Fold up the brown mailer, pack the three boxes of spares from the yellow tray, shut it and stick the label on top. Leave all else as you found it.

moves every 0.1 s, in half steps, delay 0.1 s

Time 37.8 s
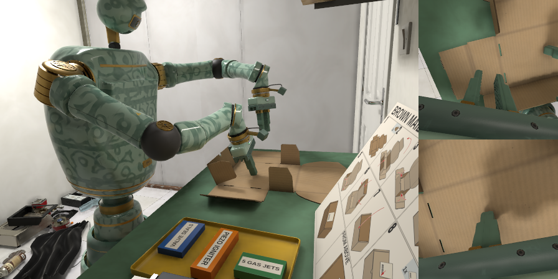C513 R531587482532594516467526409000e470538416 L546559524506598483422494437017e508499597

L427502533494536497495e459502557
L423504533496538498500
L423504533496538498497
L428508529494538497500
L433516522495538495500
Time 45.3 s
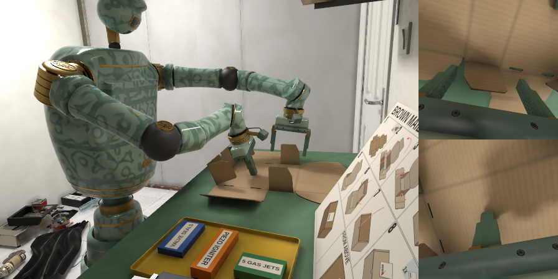C513 R531587482531594516467527409000e470538416 L564574505490599504407489534101e520506556

L455458519503500510500
L453468518504500513500
L449480520505500511500
L447490522505500511500
L447498520504500513500
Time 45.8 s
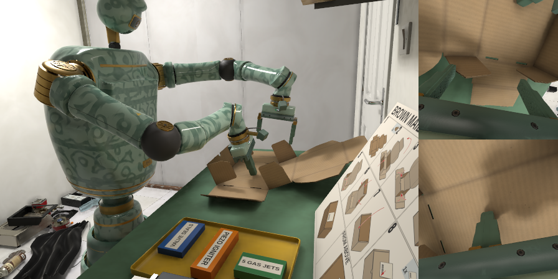C513 R530587482531594516467527409000e469538416 L552564510486599505407485534105e519499566

L449508520506500515500
L451514520506500517500
L455522519506500517503
L462528517
L474538515501500506497
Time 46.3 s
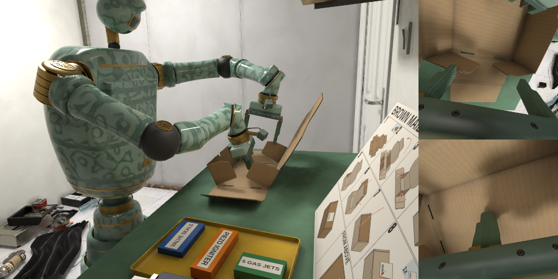C513 R530587482532593516467527409000e469539416 L541563514479598508408478533106e518498573

L487542508500500498484
L498542504499500494500
L506532499497500492487
L510534499497500496500
L508526499498500498486
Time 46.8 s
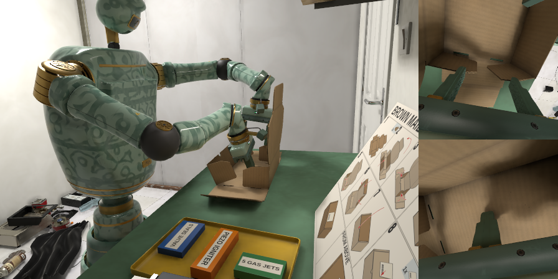C513 R530587482532593516467527409000e469539416 L539568515488599504407487534071e517500577

L508530499500500500500
L506526497500498498488
L506528499499498496500
L502524498499498496494
L502522500
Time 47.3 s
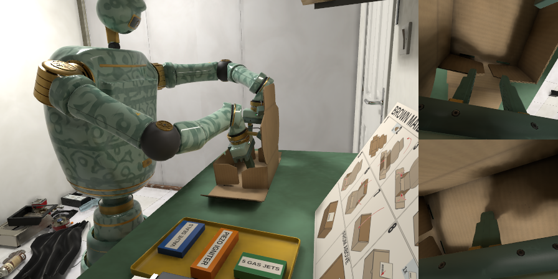C513 R530587482532594516467527409000e469539416 L541570514493600502406493533037e517502578

hold
L498520502
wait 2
R500498498 L498518502
R500476498500500502500 L498514502
R495438489506500503500
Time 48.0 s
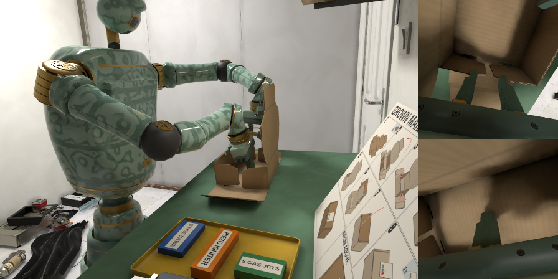C513 R530586482531594516467526409000e470537415 L541570514494600502406494532035e517502578

R489408478510498503500
R480400463514496504500
R476410449514496504500
R471438428514496504500
R467464409514496504500
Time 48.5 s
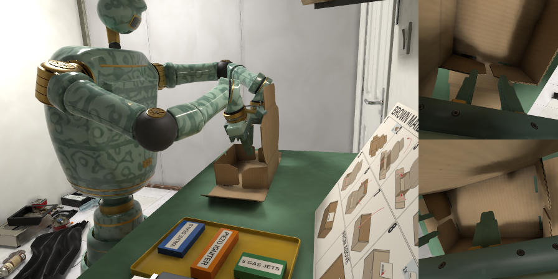C513 R526564473529592526468535412000e466528400 L541570514494600502406494532036e517502578

R464482399514496504500
R465490397514496504500e427508422
R465492397512496503500e424508430 Le500500496
R463494397511496505500e421502438
R463496397511496505500
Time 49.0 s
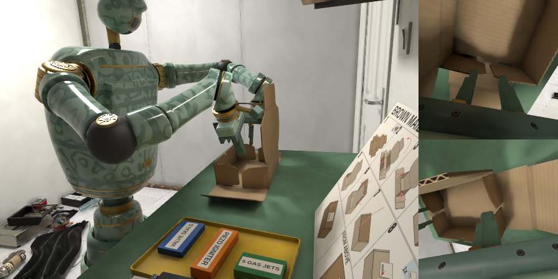C513 R517559447526589538470544415000e447529380 L541570514494600502406494532035e517501578

R465504397514496504500
R466524403514496504500
R469546409514496504500
R473568424512496503500
R479584441510496503500
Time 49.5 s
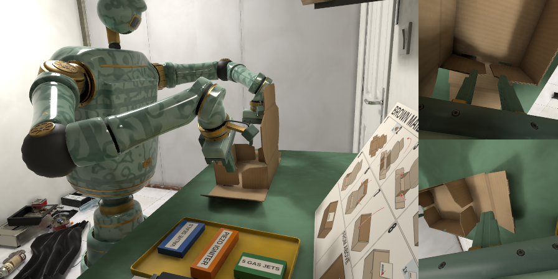C513 R508565421522584550472554421000e427531371 L541570514494600502406494532036e517501578

R492598471508498503500
R502598500
R509564525
R512520536
R512484530
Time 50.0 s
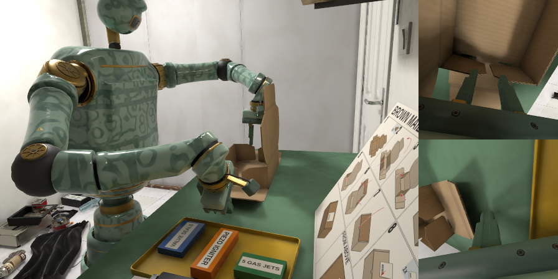C513 R507586419519582554472558423000e426539374 L541570514494600502406494532036e517501578

R509464521
R506450519500500500500
R507442521502500500510
R512434530504498499508
R517432542508498497524
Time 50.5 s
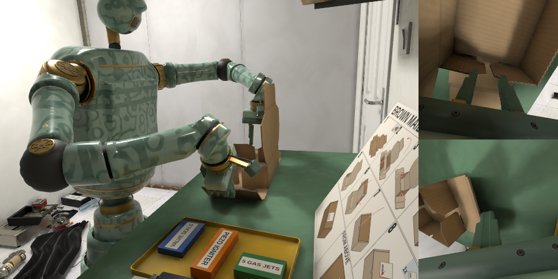C513 R509574425520582554472558423010e430535373 L541570514494600502406494532036e517501578

R520448553513500496500
R523470559517500494540
R524496564519500494535e521532525
R524514566517500494537e518542531
R522524565511500495500
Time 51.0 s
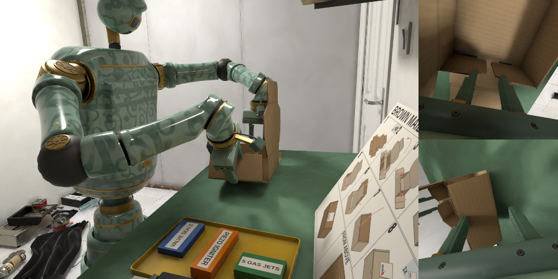C513 R514566440523573564475568431082e436539378 L541570514494600502405494532036e517501578

R523524561
R521512557500500500500
R521500555498500502481
R519494555494500503500
R518494553490500503468
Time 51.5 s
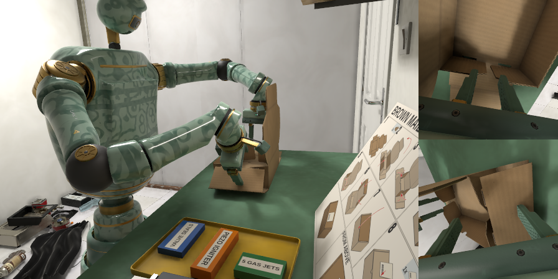C513 R519569454523573565476569431076e445542386 L541570514494600502406494532035e517501578

R515500540479504503500
R509508523471506502500
R506512513474506501500
R503512508478504499506
R503510506480504501500
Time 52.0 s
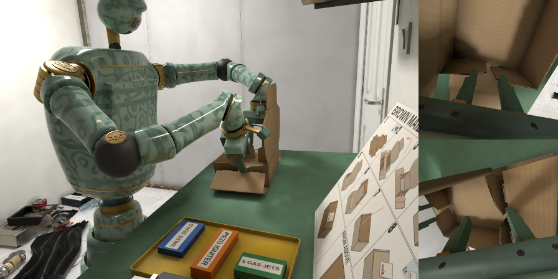C513 R522570462523585548472553420059e455537390 L541570514494600502406494532035e517501578

R503510506482504502500
R503512504482504500500
R501514504480504498500
R501514504480504498500
R501514504480504499500
